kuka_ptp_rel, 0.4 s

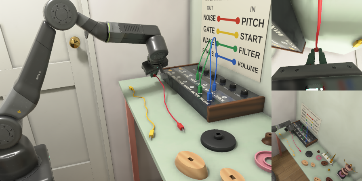R joints 2 44 57 47 68 76, 717 82 57, 28 66 -70, -96 14 -25, 12. Torso joints 250. Base. Camera 199 -816 401, 39 84 -38, 89 -45 -8

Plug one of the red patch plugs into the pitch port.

PTP_REL {A1 -2.63, A2 0.32, A3 -5.65, A4 -11.13, A5 3.65, A6 -5.10}
GRIP(0.0)
